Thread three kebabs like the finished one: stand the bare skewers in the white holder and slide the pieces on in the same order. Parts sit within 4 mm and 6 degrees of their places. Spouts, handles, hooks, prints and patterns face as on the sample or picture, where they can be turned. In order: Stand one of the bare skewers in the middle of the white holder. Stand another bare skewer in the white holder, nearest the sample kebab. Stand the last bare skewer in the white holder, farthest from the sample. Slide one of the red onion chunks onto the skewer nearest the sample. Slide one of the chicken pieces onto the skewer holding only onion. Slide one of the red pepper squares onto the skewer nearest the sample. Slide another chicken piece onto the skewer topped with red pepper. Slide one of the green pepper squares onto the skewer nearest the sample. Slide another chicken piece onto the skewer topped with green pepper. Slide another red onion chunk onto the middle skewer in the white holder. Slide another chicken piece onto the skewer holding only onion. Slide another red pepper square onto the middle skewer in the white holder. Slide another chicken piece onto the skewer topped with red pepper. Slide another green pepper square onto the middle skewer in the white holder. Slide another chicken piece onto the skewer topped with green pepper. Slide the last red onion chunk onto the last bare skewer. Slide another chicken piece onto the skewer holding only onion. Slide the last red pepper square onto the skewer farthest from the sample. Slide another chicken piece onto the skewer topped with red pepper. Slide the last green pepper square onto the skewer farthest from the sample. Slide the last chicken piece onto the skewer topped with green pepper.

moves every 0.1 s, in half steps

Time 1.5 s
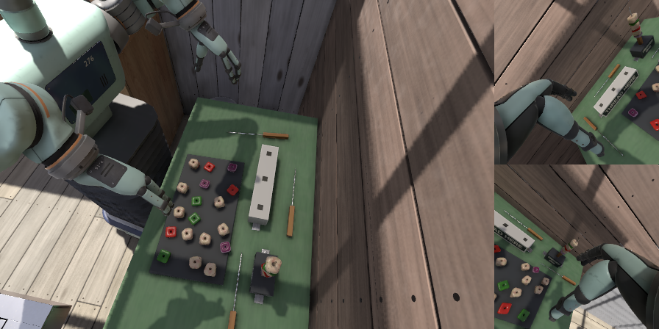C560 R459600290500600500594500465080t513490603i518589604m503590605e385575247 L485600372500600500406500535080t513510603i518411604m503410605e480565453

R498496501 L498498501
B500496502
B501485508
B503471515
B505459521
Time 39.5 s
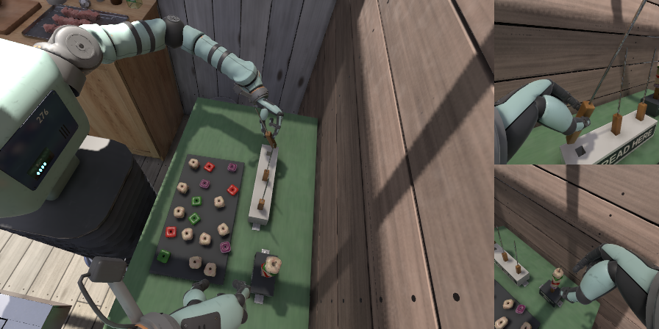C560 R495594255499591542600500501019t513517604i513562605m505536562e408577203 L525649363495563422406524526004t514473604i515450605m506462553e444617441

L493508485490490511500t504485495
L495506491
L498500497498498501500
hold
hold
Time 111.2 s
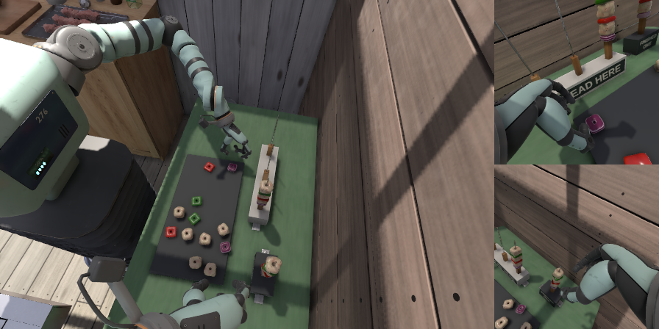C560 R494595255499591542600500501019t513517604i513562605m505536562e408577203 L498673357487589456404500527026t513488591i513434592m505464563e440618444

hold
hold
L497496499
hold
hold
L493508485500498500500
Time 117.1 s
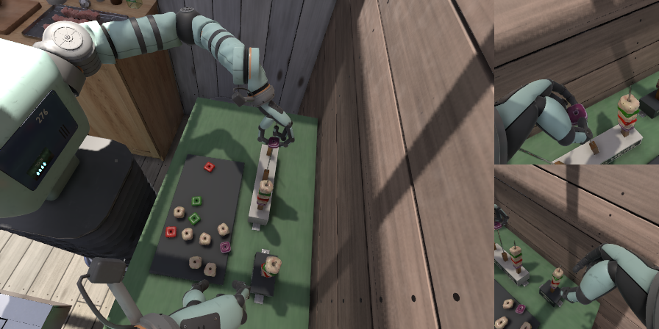C560 R494594255500591542600500501019t513517604i513562605m505536562e408577203 L523626337492589455402500518012t515479591i516446591m505462553e462601422

L497546502t501488495i501512495
L498562501
L500572500
L500576500
L500578500
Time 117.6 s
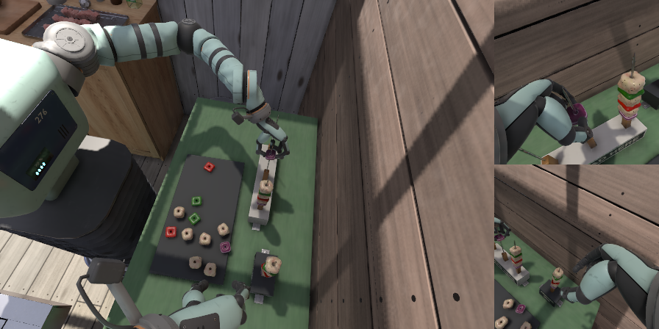C560 R494595254499591542600500501019t513517604i513562605m505536562e408577203 L523642337492589455402500518012t516479591i515445591m505462553e461609422

L498578501
L497576499
L497570499
L498564501
L497548502
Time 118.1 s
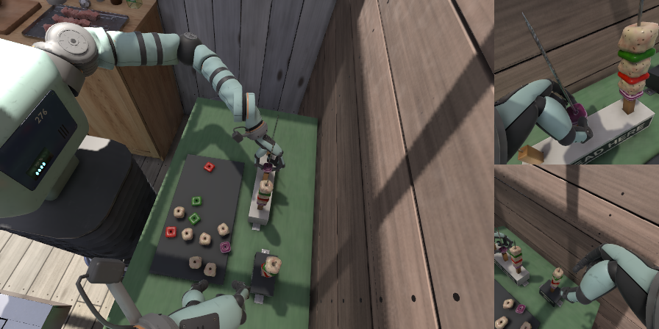C560 R494595255500591542600500501019t513517604i513562605m505536562e408577203 L523659337492589455402500518012t516478591i515445591m505462553e460618421

L496532500
L498518501
hold
L497500502
L498494501
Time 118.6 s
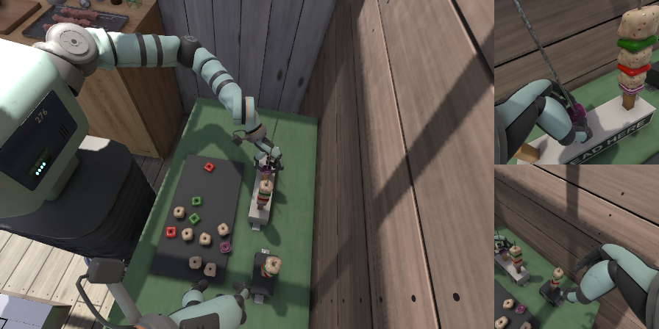C560 R494595255500591542600500501019t513517604i513562605m505536562e408577203 L523661336492589455402500518012t515478591i515445591m505462553e459620421

L498492501
Lt500490495i501510496
Lt500494497i501507498
Lt500495497i501506499
hold
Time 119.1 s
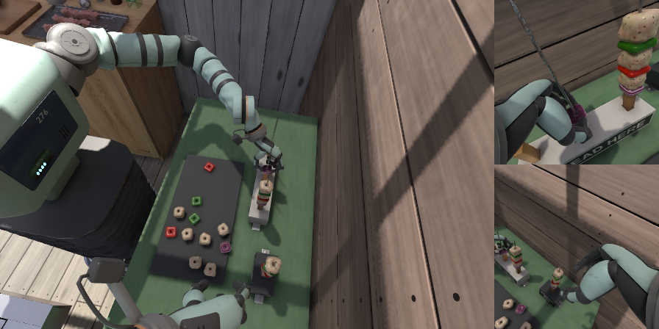C560 R494594255500591542600500501019t513517604i513562605m505536562e408577203 L523660337492589455402500518012t515479591i515445592m505462553e459620421

hold
Lt500495498
Lt500497499i500504501
Lt500502507i498494510m500500502
Lt498516513i497478513m500500505
Lt498527512i498472509
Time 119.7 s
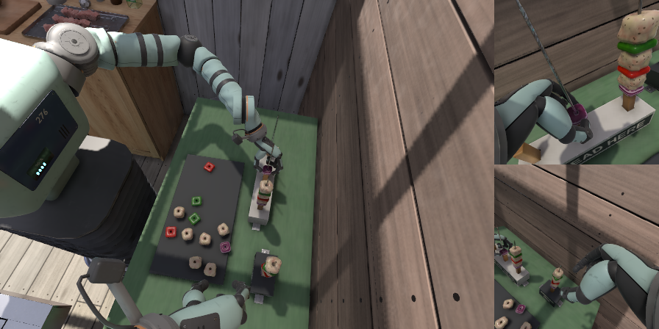C560 R494595255500591542600500501019t513517604i513562605m505536562e408577203 L523660337492589455402500518021t515483599i513436603m505463555e459620421

Lt499525505i500476501m500500505
Lt499517499m500500505
Li501494498
Lm500501503
Li500499500
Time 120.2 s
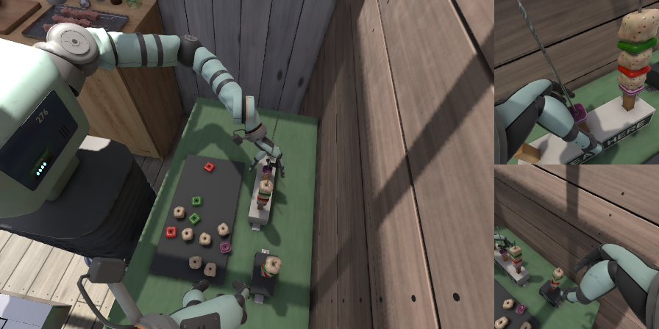C560 R494595255499591542600500501019t513517604i513562605m505536562e408577203 L523661336491589455402500518060t513510603i513411603m505463562e459620421

Lt500501500
hold
L498494504t500493501i500508502
L494476513506500499500t500488501i500513501
L485458525510500497500t500488501i500515501
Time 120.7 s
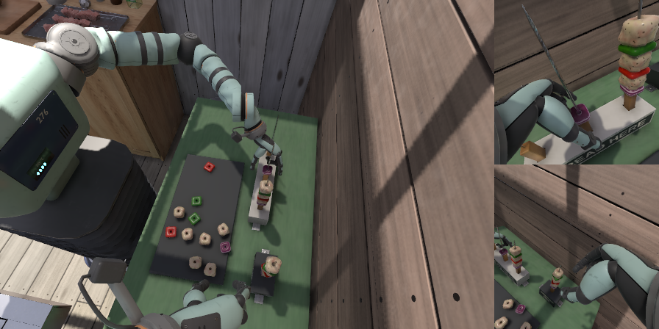C560 R495595255499591542600500501019t513517604i513562605m505536562e408577203 L522658338492590458402500518046t513502605i513422605m506464563e459618422

L463452536510498497500t500488500i500512500
L437456538509496499500t500488500i500505500
L414474528504494500500t500494500i500505500e472470547
L402492512498492501500t500495500i500504500
L403508486497492502500t500499500i500503500
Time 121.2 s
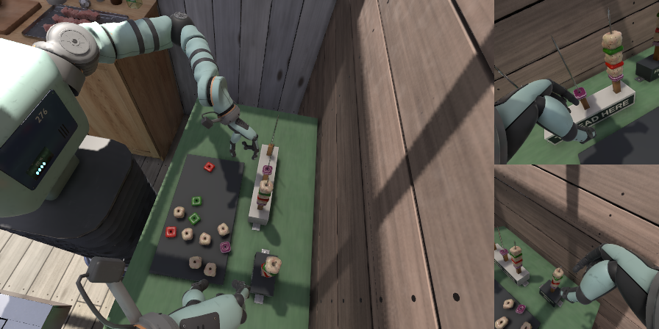C560 R494594255499591542600500501019t513517604i513562605m505536562e408577203 L502651345496592461401501512029t513490605i513432605m506464563e453611434

L411522460497492502500t500492499i500508499m500500498
L423528439497492502500t500501500i500501500m499500500
L433530428497492502500t500493499i500507499m500500499
L438532425498492501500t500502500i500497500m500500501
L437532426498492501500
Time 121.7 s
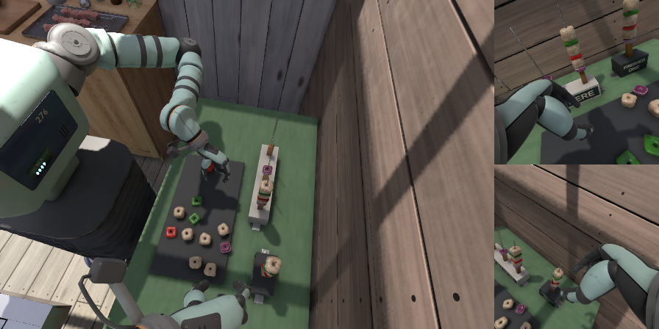C560 R495595255499591542600500501019t513517604i513562605m505536562e408577203 L483659327499591458400500504023t513486604i513436605m505464562e457623423

L437532426496492500500
L437532426496492500500
L438530425498492501500e502556410
L442528430498492501500e496548412
L452522443497494499500e490540429
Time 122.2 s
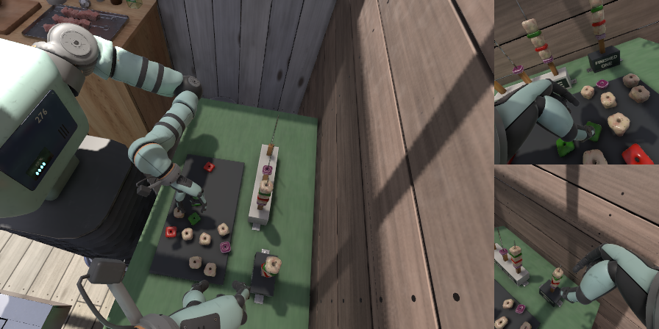C560 R494595254499591542600500501019t513517604i513562605m505536562e408577203 L468668306502590456400500496027t513488604i513433605m505464562e458639399

L465516461497496499500
L481508481
L492500495
L497498502
hold
hold
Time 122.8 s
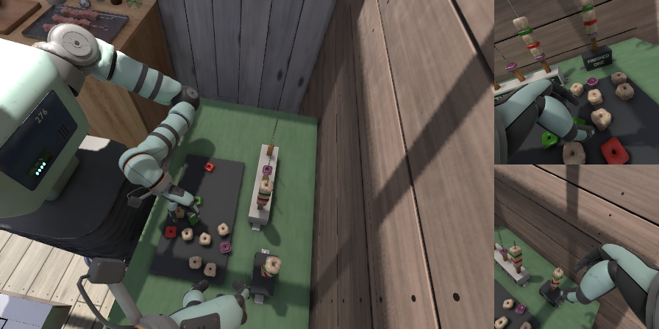C560 R494595254499591542600500501019t513517604i513562605m505536562e408577203 L464670302502589455400500495027t513488604i513433605m505464562e456644392

hold
L499496503
L500496504
hold
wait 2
L497498490500490500500e485524479
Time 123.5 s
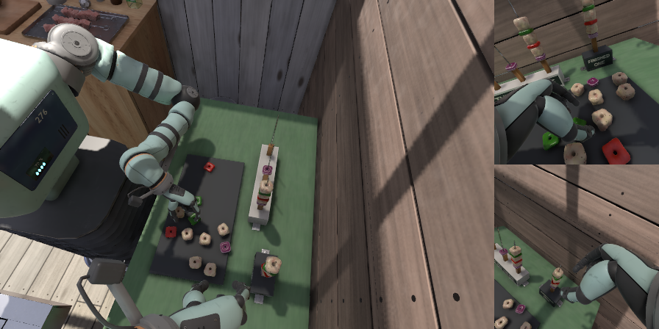C560 R494595254499591542600500501019t513517604i513562605m505536562e408577203 L464670302502589455400500495027t513488604i513433605m505464562e456644393

L497500479500482500500e464548456
L497504472500476500500e449558442
L498508469499472498500e444554438
L497518476499478498500
L497530488499488498500t500497500i500502500
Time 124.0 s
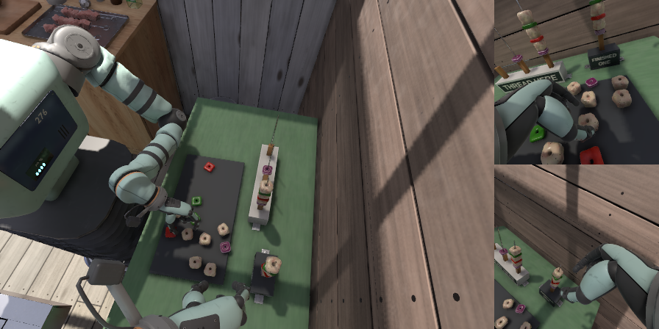C560 R494595254500591542600500501019t513517604i513562605m505536562e408577203 L464673295511589456403500475027t513488604i513433605m505464562e445657379

L499534498t500495500i500505500
L499532503t500495500
L498518504t500496500i500504500e493506504
L497504502t500496500i500504500
Li500504500
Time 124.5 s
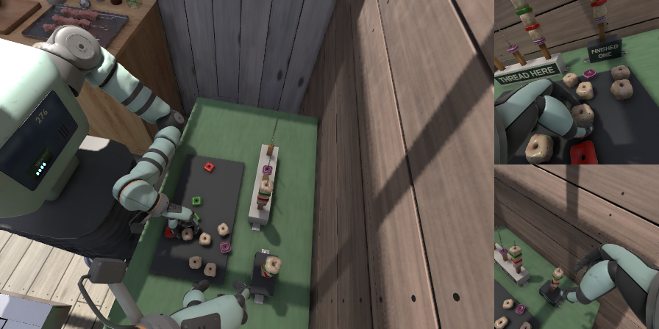C560 R494595254499591542600500501019t513517604i513562605m505536562e408577203 L464680294512589456404500473018t513482604i513439605m505464562e443658380

Lt500496500i500504500
Lt500496500i500504500
Lt500498500i500502500
Lt500490498i501510498m500500498
Lt501483495i502517495m500500497
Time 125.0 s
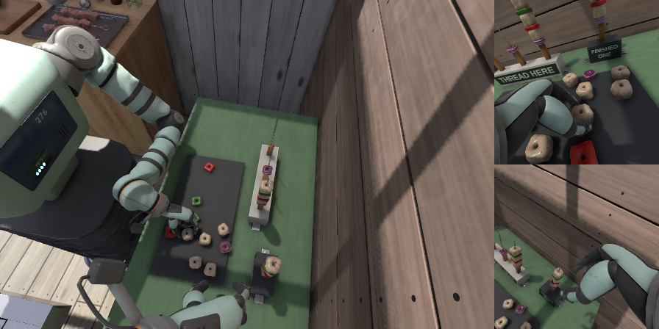C560 R494595254499591542600500501019t513517604i513562605m505536562e408577203 L464680294512589456404500473013t513479604i513442605m505464561e443658380

L498492501t502481494i503519494
L499470503500502500500t502480494i503520494m500500497
L504444507500506500500i503520493
L517424520500510500500m500500497
L533416536500512500500e512490521
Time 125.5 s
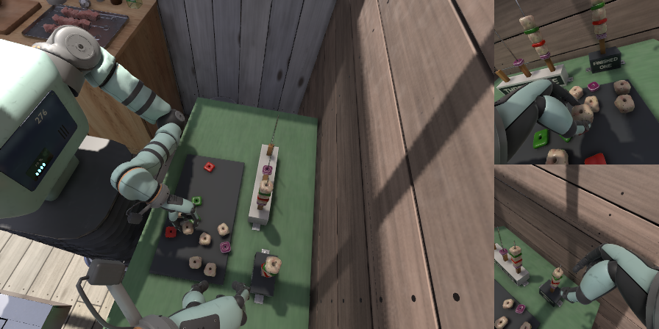C560 R494595254500591542600500501019t513517604i513562605m505536562e408577203 L467667297510589456402500479012t512478604i514444605m505464557e444657380

L547420551500514500500
L556428558500512500500m500500497
L559430560499512498500
L558430561499512498500
L557430559500512500500e537452557
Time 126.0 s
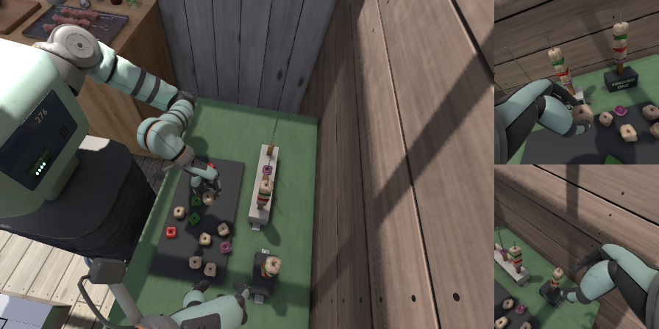C560 R494595254499591542600500501019t513517604i513562605m505536562e408577203 L483648313504589455400500491012t512478604i514444605m505464554e451650393

L557430559500512500500t503480494m500499499e536444560
L558430561499512498500e531440563
L558430561499512498500
L559430560500512500500
L559432560500512500500
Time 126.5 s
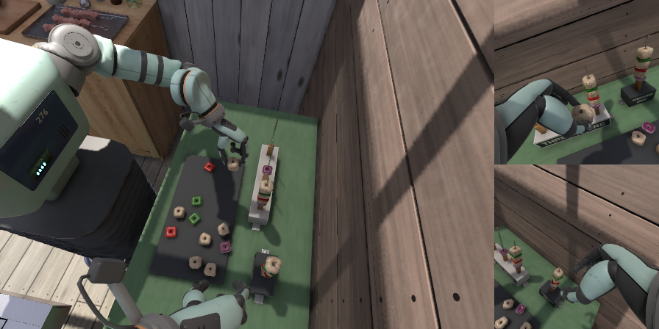C560 R494595255500591542600500501019t513517604i513562605m505536562e408577203 L499630329498589454400499503012t513478604i514444605m505463553e459634408

L557432559500512500500
L557432556500514500500
L569444545501514497500
L578462528501514497500e516482476
L569486505500510500500
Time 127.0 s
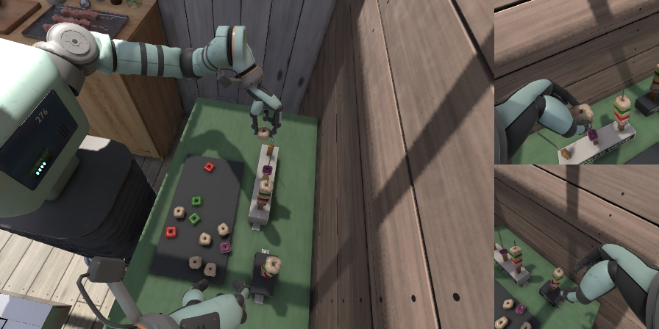C560 R494594255500591542600500501019t513517604i513562605m505536562e408577203 L518616341492589455401499516012t513478604i514444605m505463553e462624411

L551504488500506500500
L527508486501504497500
hold
hold
hold
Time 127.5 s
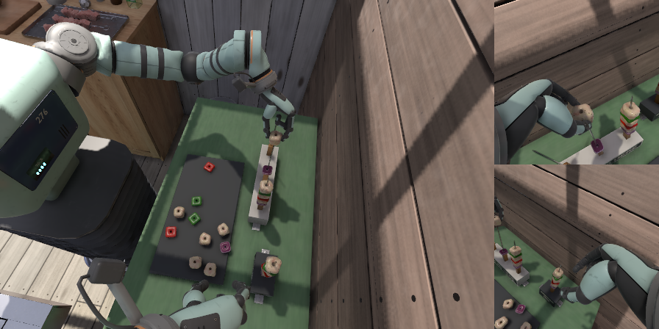C560 R494595255500591542600500501019t513517604i513562605m505536562e408577203 L523617339492589456402500519012t513478604i514444605m505463553e464624407

hold
hold
hold
L497496499
hold
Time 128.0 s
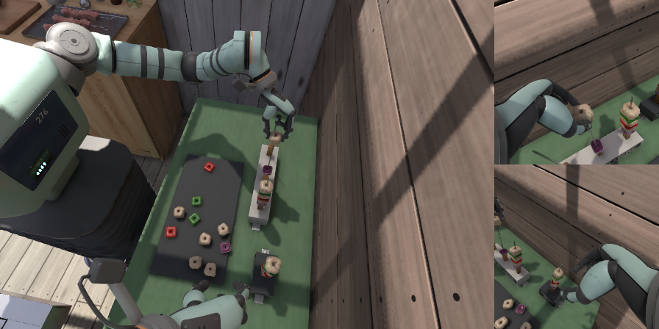C560 R494595255499591542600500501019t513517604i513562605m505536562e408577203 L523617338492589456402500519012t513478604i514444605m505463553e464624407

hold
Lt504480494i502518494
hold
L498500501
L500504500
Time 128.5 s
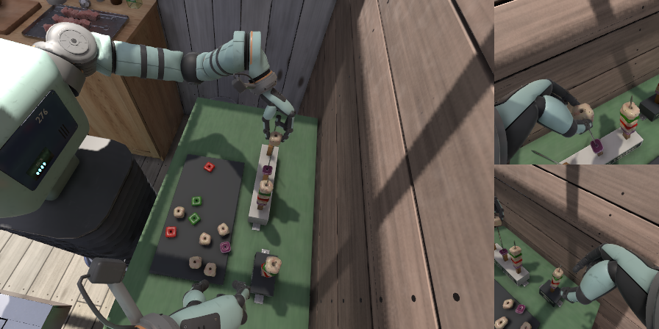C560 R494595255499591542600500501019t513517604i513562605m505536562e408577203 L523618338492589456402500519012t515478604i514444605m505463553e464624407

L500510500
L501518502
L498524501
L497528502
L497540502
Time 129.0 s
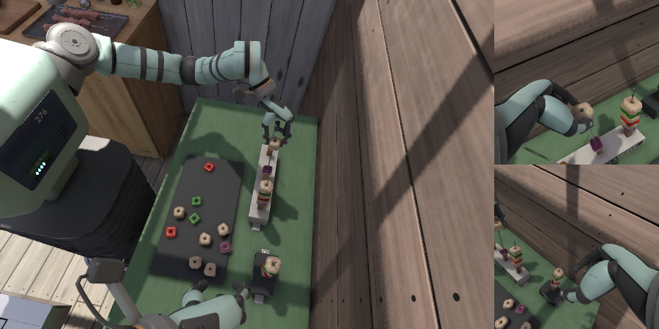C560 R494594255500591542600500501019t513517604i513562605m505536562e408577203 L523624338492589455402501518012t516478604i514444605m505463553e462628407

L498556501t499481494
L500568500e478546495
L500574500e475548494
L498574501e475546497
L498574501
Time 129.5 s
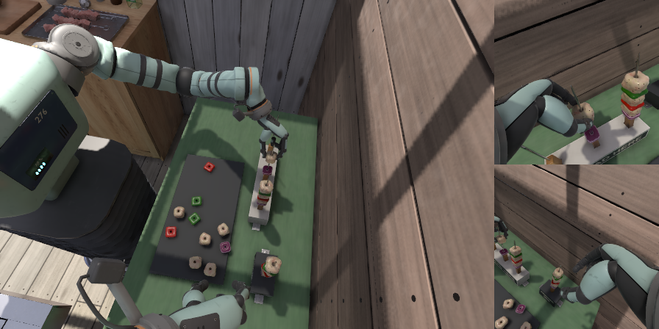C560 R494595255499591542600500501019t513517604i513562605m505536562e408577203 L523641338492589455402500519012t516478604i514444605m505463553e457638407

L498570501
L497566499
L497554499
L498538501
L498522501t498481494i502519494
